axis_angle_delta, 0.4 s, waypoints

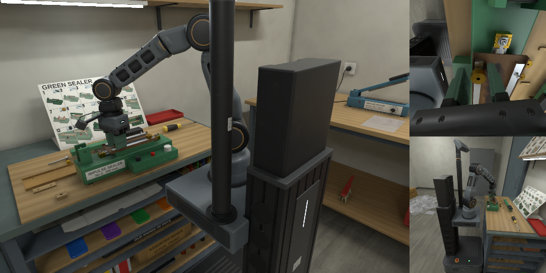R 325 275 119, 0 1 -100, 98 20 0, 31. Base. Camera -452 576 467, 68 -62 -39, -68 -74 -2

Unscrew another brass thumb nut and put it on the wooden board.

position: 0.1 0.0 0.0; rotation: -0.01 0.01 -1.00 55.1
base: 0.0 0.0 0.0
